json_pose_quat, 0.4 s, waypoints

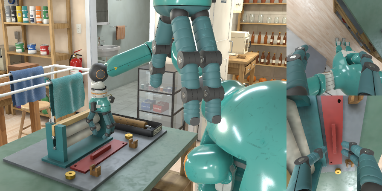R 312 -548 966, -1 1 -100, -71 70 1, 36, tips 0 -27 146, 12 26 146, -12 26 146. L 316 195 1325, 0 0 -100, 0 -100 0, 126, tips 0 75 145, 12 -74 147, -12 -74 147. Base. Camera 449 521 1416, -26 -93 -27, -96 27 1
{"right": {"position": [0.312, -0.548, 0.966], "rotation": [0.002, 0.387, -0.922, -0.004], "gripper": 0.036, "thumb": [0.000, -0.027, 0.146], "index": [0.012, 0.026, 0.146], "middle": [-0.012, 0.026, 0.146]}, "left": {"position": [0.316, 0.195, 1.325], "rotation": [0.000, -1.000, -0.001, -0.001], "gripper": 0.126, "thumb": [0.000, 0.075, 0.145], "index": [0.012, -0.074, 0.147], "middle": [-0.012, -0.074, 0.147]}, "base": [0.000, 0.000, 0.000]}

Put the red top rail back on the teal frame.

{"right": {"position": [0.311, -0.546, 0.930], "rotation": [0.000, 0.387, -0.922, -0.001], "thumb": [0.000, -0.026, 0.145]}}
